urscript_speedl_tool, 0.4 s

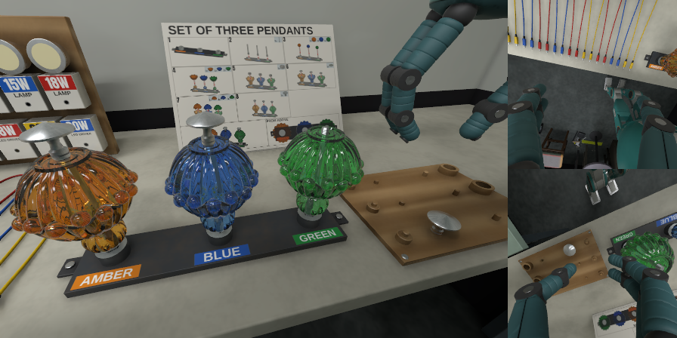R 185 74 204, 0 100 -1, -99 1 12, 46, tips 0 -32 145, 12 31 146, -12 31 147. L -424 -49 13, 0 100 0, 93 0 37, 126, tips 0 75 145, 12 -74 147, -12 -74 147. Base. Head -18 32. Camera 243, 0 53 85, 100 0 0

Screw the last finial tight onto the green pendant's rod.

speedl(in_tool([-0.014, -0.137, 0.104, -0.02, -0.01, -1.17]), a=5) # right
rq_move(162) # right
set_thumb([0.000, 0.000, 0.000]) # right
set_index([0.000, 0.000, 0.000]) # right
set_middle([0.000, 0.000, 0.000]) # right
speedl(in_tool([0.000, 0.000, 0.000, 0.00, 0.00, 0.00]), a=5) # left
rq_move(0) # left
set_thumb([0.000, 0.000, 0.000]) # left
set_index([0.000, 0.000, 0.000]) # left
set_middle([0.000, 0.000, 0.000]) # left
set_base([0.000, 0.000, 0.000])
set_head([0.00, 0.00])
